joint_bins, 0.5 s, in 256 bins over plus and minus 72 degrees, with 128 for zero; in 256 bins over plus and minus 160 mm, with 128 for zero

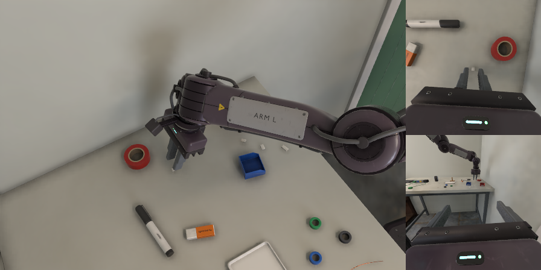R joints 61 44 -121 73 34 61 -116, 452 -83 110, -7 100 -7, 99 8 10, 110. L joints 26 52 2 37 -50 -60 -59, 415 728 41, -9 36 -93, 97 23 0, 22. Torso joints 801. Camera -51 748 825, 54 -11 -83, -30 -95 -7

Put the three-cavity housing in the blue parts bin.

128 128 128 128 128 128 128 255 130 128 125 123 133 131 123 51 128
